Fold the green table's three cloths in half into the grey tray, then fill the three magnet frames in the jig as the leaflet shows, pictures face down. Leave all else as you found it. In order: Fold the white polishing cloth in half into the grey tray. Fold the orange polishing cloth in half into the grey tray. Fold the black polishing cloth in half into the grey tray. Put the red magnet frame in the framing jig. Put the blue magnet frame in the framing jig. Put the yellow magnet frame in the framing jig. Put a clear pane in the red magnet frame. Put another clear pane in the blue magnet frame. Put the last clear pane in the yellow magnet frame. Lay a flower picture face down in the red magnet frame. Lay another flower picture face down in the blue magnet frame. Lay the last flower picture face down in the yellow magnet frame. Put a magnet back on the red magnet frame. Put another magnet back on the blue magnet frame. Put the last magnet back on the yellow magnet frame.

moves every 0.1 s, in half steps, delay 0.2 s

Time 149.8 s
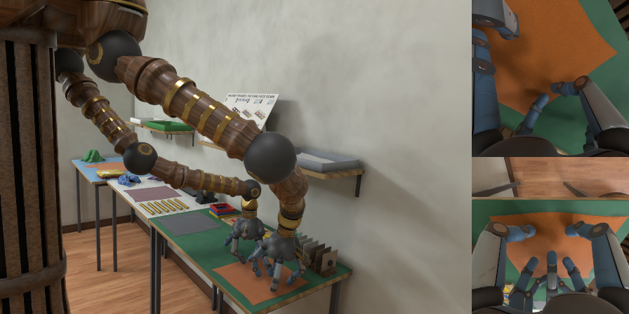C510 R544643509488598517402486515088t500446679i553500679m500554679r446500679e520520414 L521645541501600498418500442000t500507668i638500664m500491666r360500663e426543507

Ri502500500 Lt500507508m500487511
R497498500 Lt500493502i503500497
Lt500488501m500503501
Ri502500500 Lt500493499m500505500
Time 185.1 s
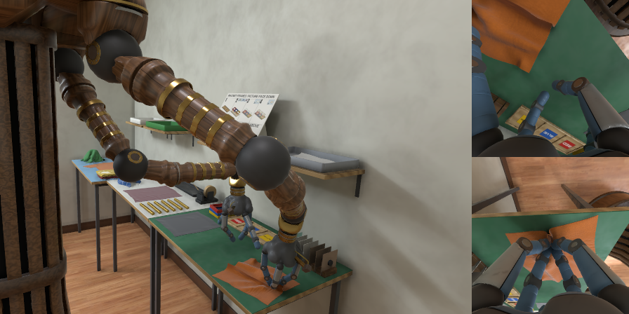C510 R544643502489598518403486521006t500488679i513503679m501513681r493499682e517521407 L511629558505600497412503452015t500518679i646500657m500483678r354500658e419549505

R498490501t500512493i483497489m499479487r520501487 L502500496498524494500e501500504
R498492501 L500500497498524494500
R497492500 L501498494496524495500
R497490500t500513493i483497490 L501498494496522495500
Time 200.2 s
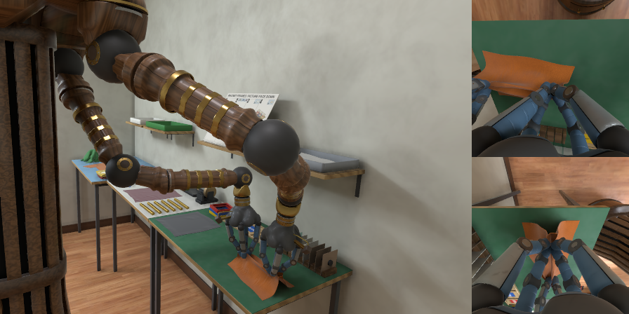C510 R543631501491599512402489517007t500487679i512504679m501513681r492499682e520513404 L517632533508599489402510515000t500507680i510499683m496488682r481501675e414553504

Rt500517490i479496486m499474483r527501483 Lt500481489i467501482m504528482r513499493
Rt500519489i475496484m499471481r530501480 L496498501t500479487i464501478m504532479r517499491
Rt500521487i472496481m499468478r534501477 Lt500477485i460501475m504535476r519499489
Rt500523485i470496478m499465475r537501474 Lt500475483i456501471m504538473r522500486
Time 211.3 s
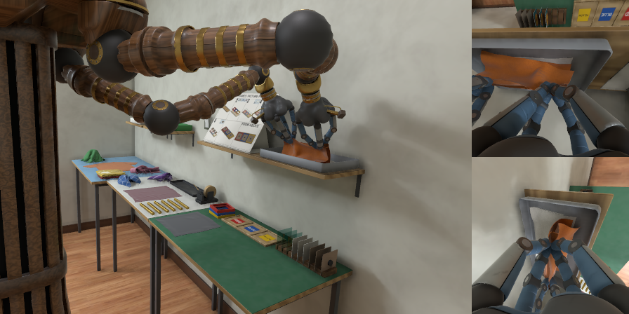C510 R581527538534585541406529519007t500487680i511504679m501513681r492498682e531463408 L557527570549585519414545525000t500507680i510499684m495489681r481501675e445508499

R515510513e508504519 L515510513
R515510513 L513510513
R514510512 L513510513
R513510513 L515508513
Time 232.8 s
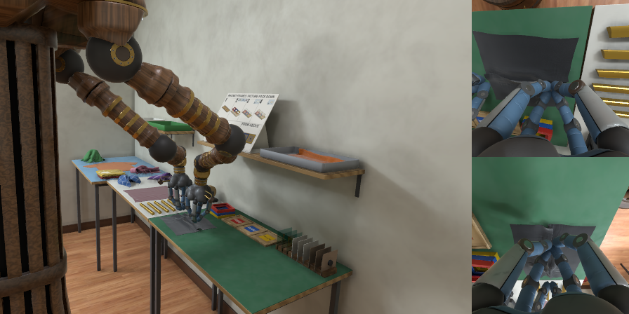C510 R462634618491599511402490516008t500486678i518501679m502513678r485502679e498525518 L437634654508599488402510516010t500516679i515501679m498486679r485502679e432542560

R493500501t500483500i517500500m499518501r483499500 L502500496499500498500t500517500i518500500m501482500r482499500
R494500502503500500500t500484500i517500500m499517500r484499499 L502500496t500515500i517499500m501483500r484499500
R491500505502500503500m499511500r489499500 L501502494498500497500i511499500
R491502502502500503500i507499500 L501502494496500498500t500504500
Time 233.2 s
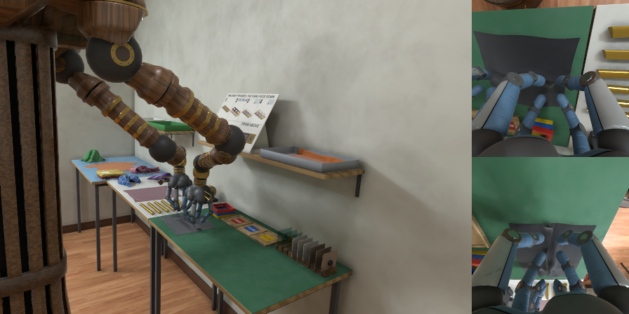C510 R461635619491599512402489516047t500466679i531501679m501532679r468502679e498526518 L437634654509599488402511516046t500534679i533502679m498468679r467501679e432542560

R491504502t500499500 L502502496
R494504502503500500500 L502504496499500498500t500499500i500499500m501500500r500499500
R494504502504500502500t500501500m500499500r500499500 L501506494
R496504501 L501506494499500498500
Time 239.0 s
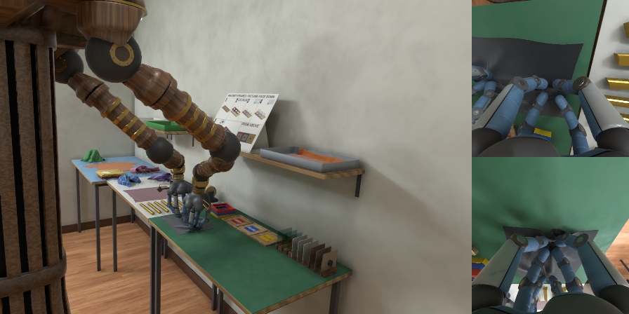C510 R459644619488598517402485515017t500480679i522503679m500517679r485500679e495531516 L437644654512598483402514515018t500519679i520500679m500481679r470498678e428545566

R501506492t500499500i500497500m500495500r505500500 L498504504t500495500i494500499m500507499
R501506492t500499501m500495500r506500500 L498504504t500495500i494500499m500506499
Rt500498501m500494500r506500500 Li495500500m500506500
R501506494m499493500r508500501 Lt500495500i494499499m501507499
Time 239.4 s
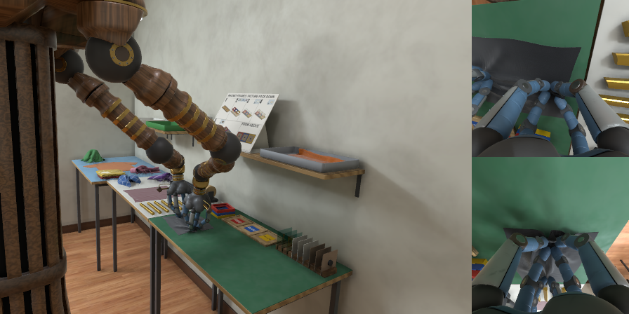C510 R459644619488598517402485515012t500481678i522503678m501512680r489500680e495532515 L436644655512598483402514515006t500512679i514501679m499486680r471497677e428545567

Rm499491500r509501499 Lt500495500i493499499m501509500
Rt500498501m498490499 Lt500494500i491499500m501504498
R499508496t500507497i489497495m497483489r517501490 Lt500492500i489499500
Rt500516491i476497486m497471477r529502480 L499506498t500493497i486498496m501511495r503501500
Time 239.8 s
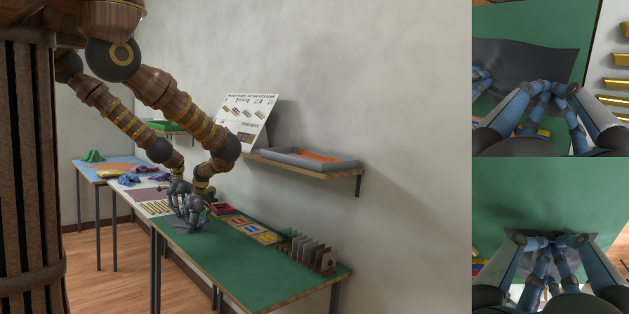C510 R459644619487598517402485515010t500480678i522503678m503509683r494498682e495532515 L436644655512598483402514515002t500510681i513502682m499488683r469499678e428545567

Rt500523486i467497478m497461466r537504471 Lt500484490i474499485m502530488r517501493
Ri470497480m497461470r534504474 Lt500476483i460500473m502544476r530501485
Rr533504474 Lt500471480i454499468m503548469r531501482
Rr533504475 L496506498m504547467r521501487
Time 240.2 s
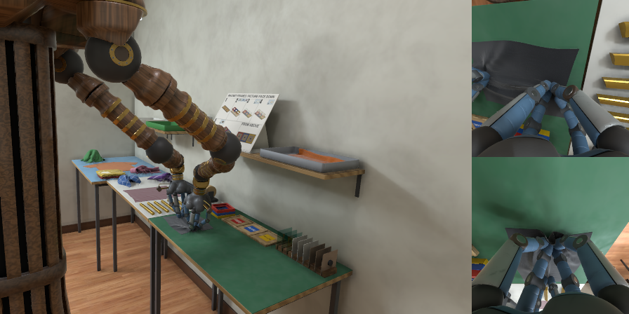C510 R460644619488598518402485515006t500483677i516504676m503508680r500496679e495532515 L436643655512598483402515515000t500508681i511502684m496490684r482499673e428545567

Li454498468r517502489
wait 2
R498506491
R498504491 L496504498
R498500494 L496500498
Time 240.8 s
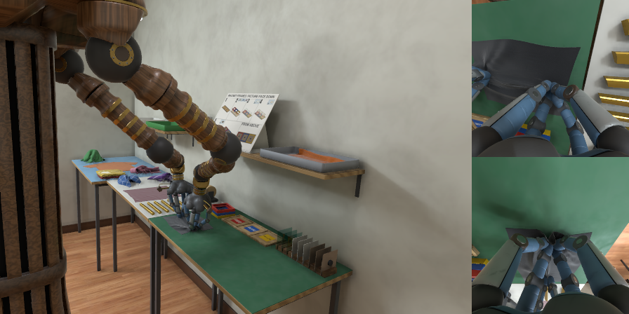C510 R460644619488598518402485515006t500483677i516505675m503508681r501496679e495532515 L437643655513598483402515515000t500509681i511502684m496491683r485498672e428545567

R498498494 L494496499
R498494494 L494494499
R498490494 L496490498
R501488494i475496483 L497486500
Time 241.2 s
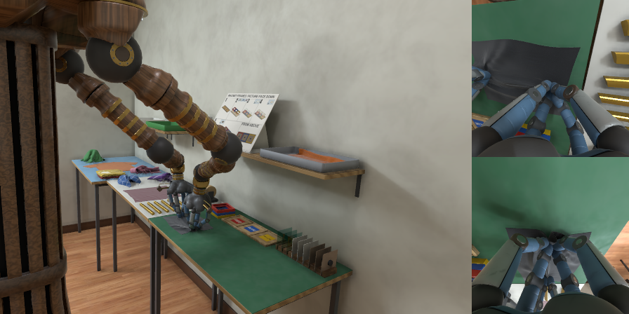C510 R459643618487598517402485515006t500483677i514504675m501508681r501495679e496532515 L436643655512598483402515515000t500508681i511503684m496491683r485498672e428545567

R501488494 L497486500
R502486496 L497486500
R500488497t500501501i508496504m500493499r496505502 L499488498
R500494497
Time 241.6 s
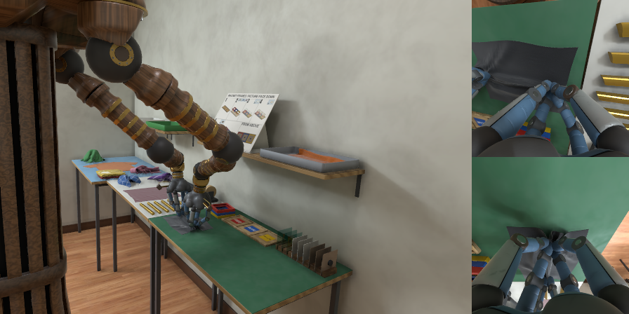C510 R459641618488598517402485515006t500483677i513504675m500508681r501495679e497531514 L436640655512598483402515515000t500508681i511503684m496491683r485498672e429544566

Rt500503501i508496504
Rt500505500 Lt500476485i462497477m504537477r510502494
Rt500506500 Lt500483490i471497484m504528485r502502499
Rt500507499 Lt500484491i473497486m504526486r501502500
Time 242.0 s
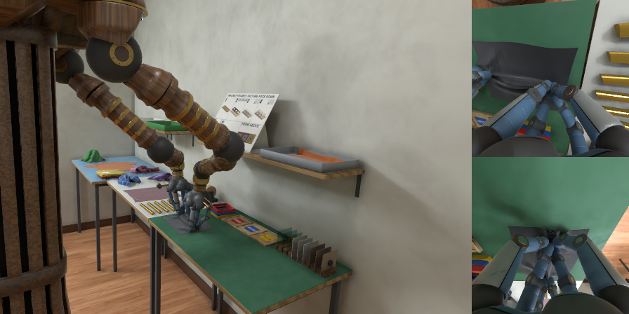C510 R460640618488598517402485516011t500482680i520500678m499512684r499498679e497531514 L436640655512598483402515515000t500509681i511503684m496491683r485498672e429544566

Rt500508498
Rt500509498 Lm505526486
Rt500509498
Rt500509498m501489496r498500501 Lt500483490
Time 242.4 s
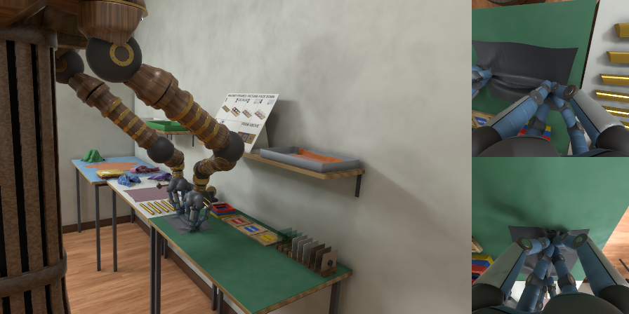C510 R459640618488598517402485515009t500485681i521500679m499514685r499500680e497531514 L436640655512598483402515515000t500509681i511502684m495491683r483500673e429544566

Rt500511498
Rt500506498i491500500m501493495r492498500
Rt500495497i497500500m501503494r484498499
R500498497499500498500t500489497i504500500m501504493r481498501
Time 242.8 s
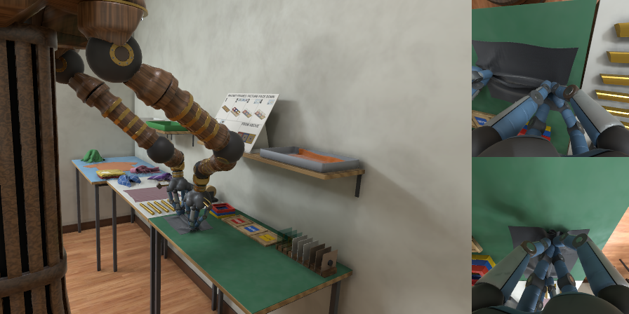C510 R460640618488598517402485515008t500488683i521500679m499515686r498502680e497531514 L436640655512598483402515515000t500509681i511502684m495491683r483500673e429544566

R499496498t500485498i513500500m501513495r475499503
R499496498499500498500t500479500i517500500m500519498r478500500
R499496498498500497500t500487499i514500500m500517500r484500499
R499496498496500498500r490500499
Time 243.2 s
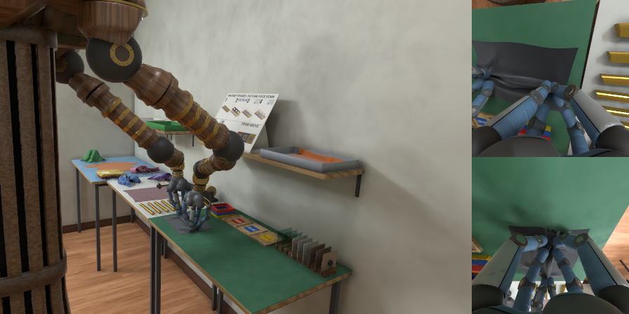C510 R459640618488598516402486516034t500471680i527500679m500525679r474500680e497530515 L436640655512598483402515515000t500509681i511502684m495491683r483500673e429544566

R499496498496500498500
R499494498496500495500
R499494498496500495500
R499496498496500498500
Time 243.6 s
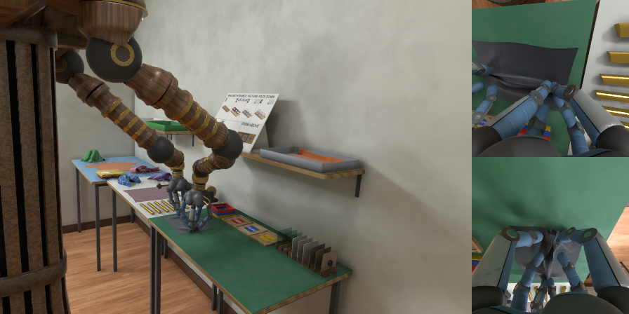C510 R460639618491599513402489516051t500465679i536500679m500536679r465500679e496529517 L436640655512598483402515515000t500509681i511502684m495491683r483500673e429544566

R499496498496500498500
R499496498498500497500
R498496497498500497500
R498496497496500498500
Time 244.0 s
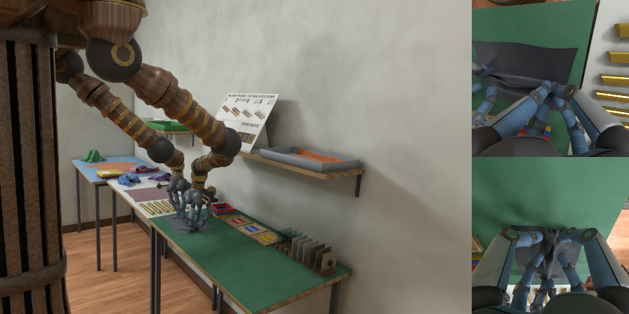C510 R459639618493599510402491516051t500465679i536500679m500536679r464500679e495528519 L436640655512598483402515515000t500509681i511502684m495491683r483500673e429544566

R499496498496500498500
R500496500498500497500
hold
R499498498499500498500
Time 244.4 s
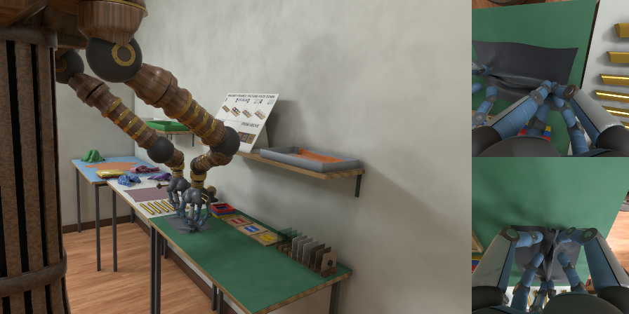C510 R459639618495600508402493517051t500465679i536500679m500536679r464500679e493527521 L436640655512598483402515515000t500509681i511502684m495491683r483500673e429544566

hold
hold
hold
hold
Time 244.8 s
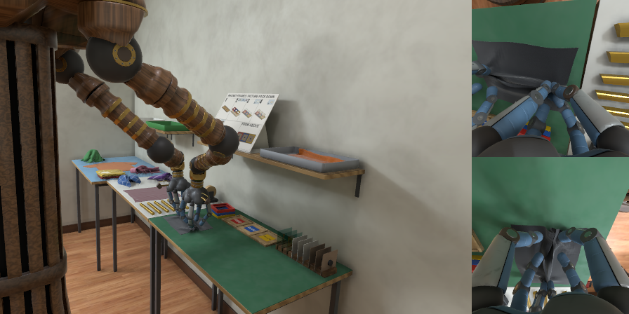C510 R459639618495600507402494517051t500465679i536500679m500536679r464500679e493527522 L436640655512598483402515515000t500509681i511502684m495491683r483500673e429544566

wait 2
R498500497500502500500
R498502497500504500500
R498502497499506498500
R496502498499508498500
R496506498499508498500
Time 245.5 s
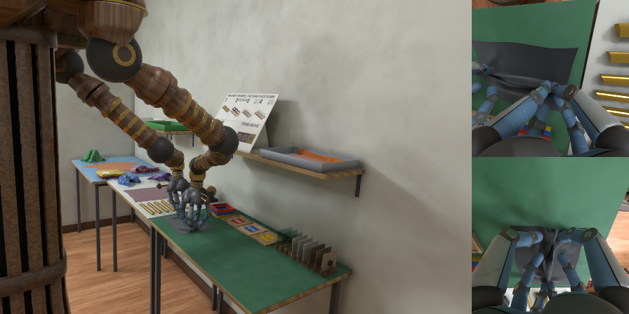C510 R459639618496600507402495520051t500465679i536500679m500536679r464500679e492527522 L436640655512598483402515515000t500509681i511502684m495491683r483500673e429544566

R495508496499508498500
R495508496497508500500
R496508498497506500500
R496510498499506498500
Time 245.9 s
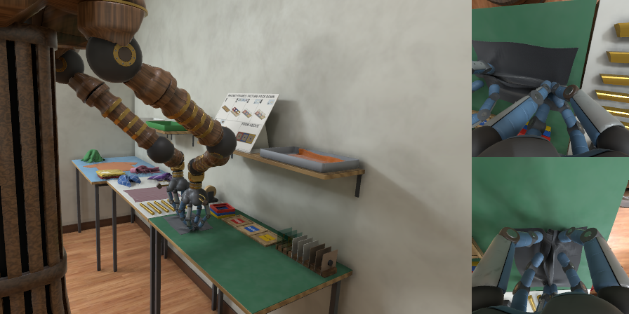C510 R458641618497600505403496526051t500465679i536500679m500536679r464500679e490528523 L436640655512598483402515515000t500509681i511502684m495491683r483500673e429544566

R498508497
R499506498
R500504497
R500502497
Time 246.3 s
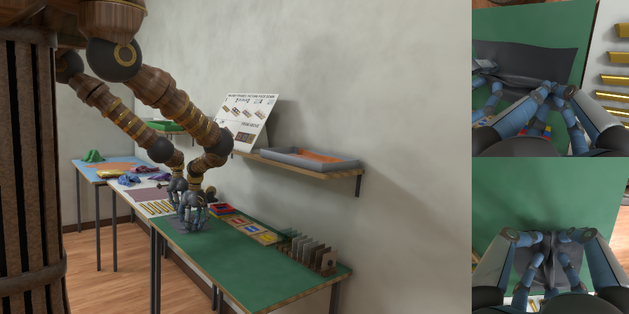C510 R458643618498600504404497528051t500465679i536500679m500536679r464500679e488529524 L436640655512598483402515515000t500509681i511502684m495491683r483500673e429544566

hold
R499498498
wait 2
Rt500504500i497500500m500497500r503500500
Rt500506500i495500500m500495500r505500500
Rt500506500m500495500
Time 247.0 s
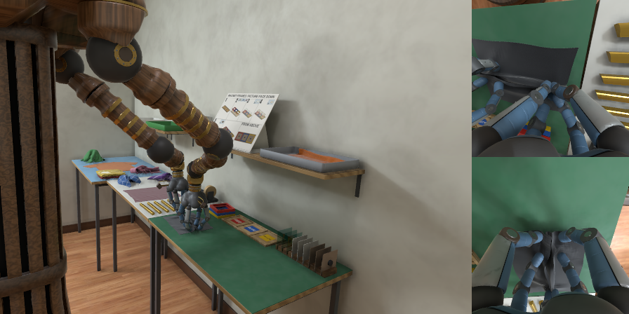C510 R458644618498600505404497528051t500465679i536500679m500536679r464500679e488530524 L436640655512598483402515515000t500509681i511502684m495491683r483500673e429544566

Rt500506500i495500500m500495500r505500500
Rt500506500i495500500m500495500r505500500
Rt500506500i495500500m500495500r505500500
Rt500506500i495500500m500494500r505500500
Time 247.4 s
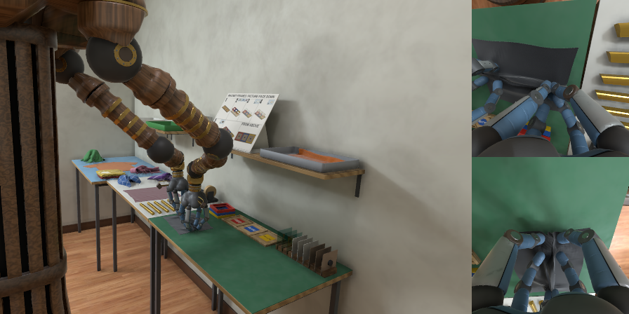C510 R458644618498600505404497528038t500473679i530500679m500530679r470500679e488530524 L436640655512598483402515515000t500509681i511502684m495491683r483500673e429544566

Rt500506500i495500500m500494500r505500500
Rt500506500i495500500m500494500r505500500
Rt500506500i495500500m500494500r506500500
Rt500506500i494500500m500494500r506500500
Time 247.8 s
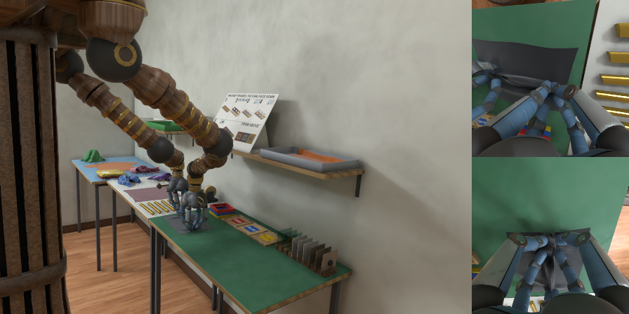C510 R458644618498600505404497528024t500480680i524500679m500524679r476500679e488530524 L436640655512598483402515515000t500509681i511502684m495491683r483500673e429544566

Rt500507499i494500499m500494499r506500499
Rt500507499i494500499m500493499r506500499
Rt500507499i494499499m500494499r506500499
Rt500507499m500494500r505500500
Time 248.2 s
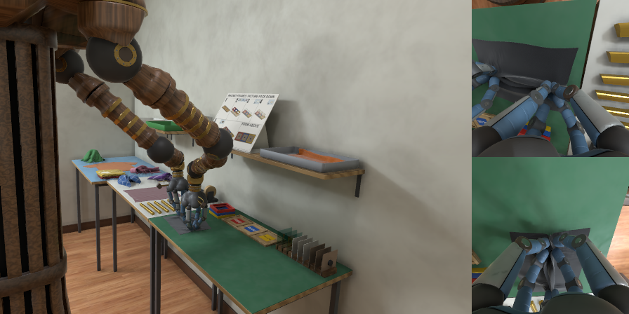C510 R458644618498600505404497528012t500486680i519501679m500518679r482500679e488530524 L436640655512598483402515515000t500509681i511502684m495491683r483500673e429544566

Ri496499499m500493499r506500500
Rt500502498i498499498m500492498r507500499
Rm500496498r508500499
Ri497499498r509501499
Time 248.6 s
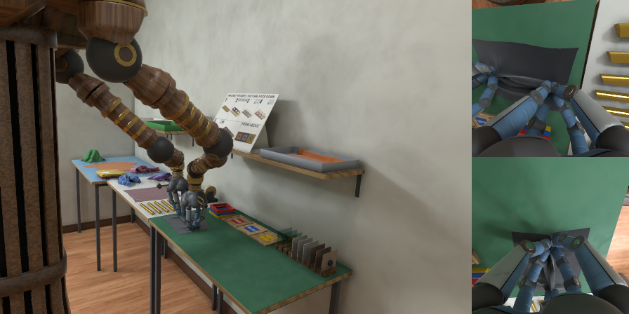C510 R458644618498600505404497528006t500490681i519501681m501515681r485499680e488529524 L436640655512598483402515515000t500509681i511502684m495491683r483500673e429544566

Rt500508496i490499495m499488494r510501494
Rt500518490i477499487m499475485r522501484
Rt500526484i466500478m499463475r533501474
Rt500526482i464499475m499461471r536501472
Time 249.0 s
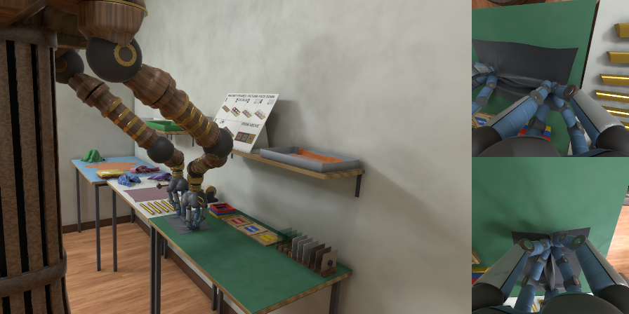C510 R458644618498600505404496528005t500490680i519501680m501514681r488499681e488529524 L436640655512598483402515515000t500509681i511502684m495491683r483500673e429544566

hold
Rt500525483
hold
hold
hold
hold
hold
R499502496
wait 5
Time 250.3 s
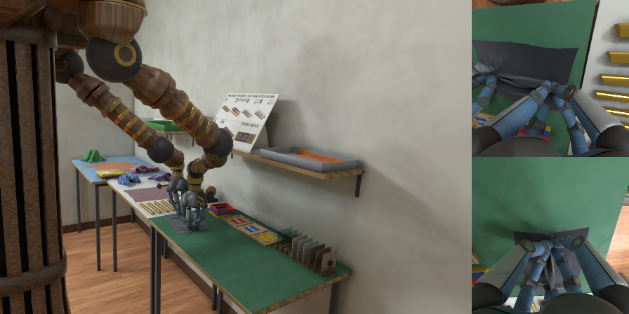C510 R458644618498600505404496528002t500492679i517502679m502514681r489500680e488530524 L436640655512598483402515515000t500509681i511502684m495491683r483500673e429544566

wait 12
R500498497 L499496498
R500492497 L499494498
R500484497 L500492497
R500476497 L499488496
R502470499501498502500e514484502 L496482495501500502500
R503466498501496502500 L496478495
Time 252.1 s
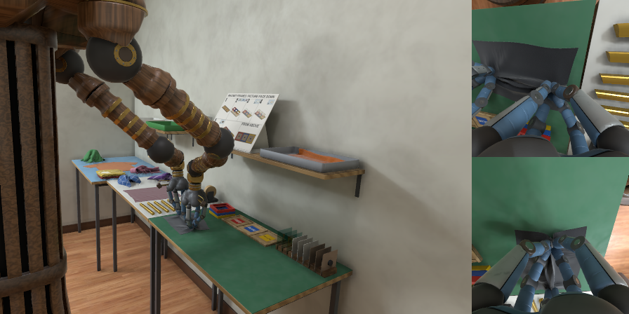C510 R458642618498600505404497528002t500492679i517502679m502513681r489500679e489529524 L436639655512598483402515515000t500509681i511502684m495491683r483500673e429544566

R506464498503494500500 L498472494503500500500
R503464498503492500500 L497468492504500502500
R503466498503494500500 L495466494
R502466499503494500500 L495466494503500500500e511488494
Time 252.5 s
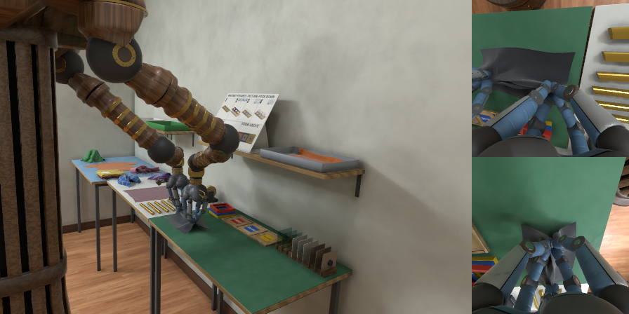C510 R459634618497600506403495524002t500492679i517502679m502513681r489500679e494525523 L435633654511598485402513515000t500509681i511502684m495491683r483500673e431544562

R502466499 L495466494
R500464497502498499500 L496464495502500499500
R498466497503498498500 L498464497503500498500
R498466497503498498500 L498464497503500498500
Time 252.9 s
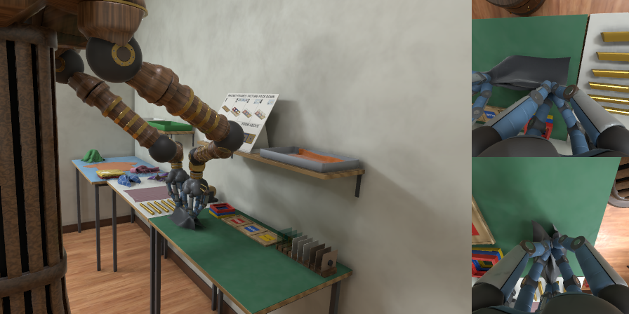C510 R459626619497600508402495521002t500492679i517503679m502513681r489500679e498522521 L434626654512598487402514516000t500509681i511502684m495491683r483500673e433542559

R496464495503500498500e512480503 L496466495502500496500
R499464496502500496500 L498466494502500496500
R498466494502500496500 L498466494502500496500
R497466492504500495500 L498466494504502495500e511488494
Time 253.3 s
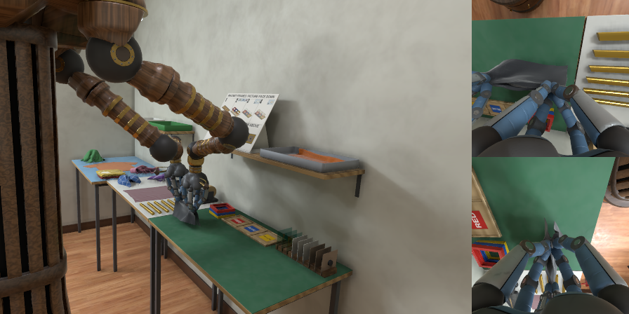C510 R459620618499599510402497520002t500492679i517503679m502513681r489500679e500519521 L434619653514598489402516516000t500509681i511502684m495491683r483500673e434541558

R499464493504500495500 L498464494504500495500
R499466493502500496500 L499464493504500495500
R499466493504500495500 L499466493504500495500
R498466491504500495500 L498466491504500495500
